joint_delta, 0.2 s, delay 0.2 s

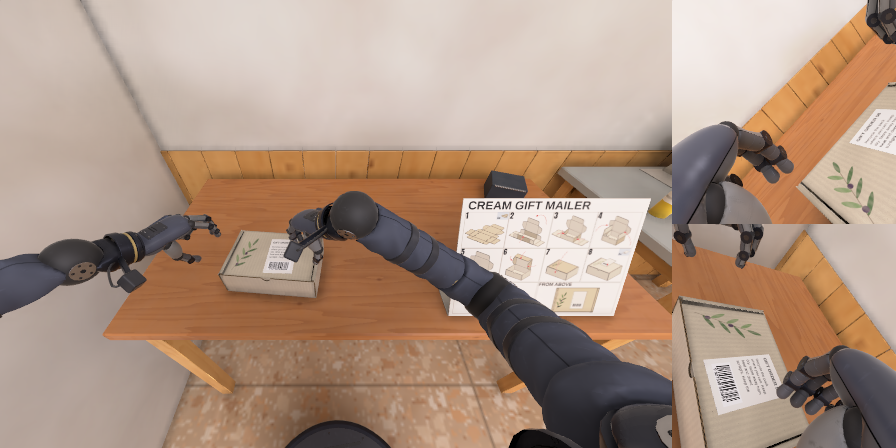R joints 50 21 -51 119 35 -88 33, 495 8 953, 10 7 -99, 82 56 12, 56, tips 15 12 124, 21 82 126, 4 82 125, -12 82 122, -27 84 110. L joints 94 75 -111 112 83 -10 1, 551 247 942, 35 -27 -90, -71 55 -44, 55, tips 15 -12 124, 24 -82 125, 6 -81 125, -10 -40 66, -21 -39 60. Torso joints 664. Base. Head -8 44. Camera 132 -12 1379, 71 -10 -70, -14 -99 0

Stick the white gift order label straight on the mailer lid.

R490528517536495489515501t500500500i500500500m500500500r500500500l500500500 L499500501501493499507499t500500500i500500500m500501500r500500500l500500500 B500500500
